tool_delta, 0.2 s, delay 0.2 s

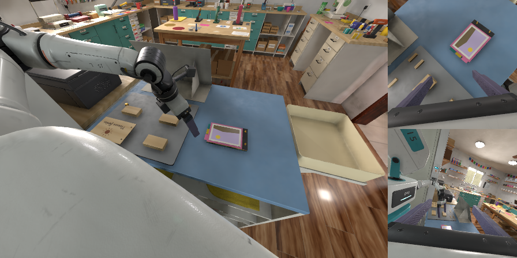R 386 21 92, -82 7 57, 55 -16 82, 128. L -31 377 354, 26 95 20, 57 2 -82, 126. Base. Head 34 50. Camera 471, 0 76 65, 100 0 0

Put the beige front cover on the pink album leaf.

R500500500500500500500 L420431475491484530500 B500500500 E500500
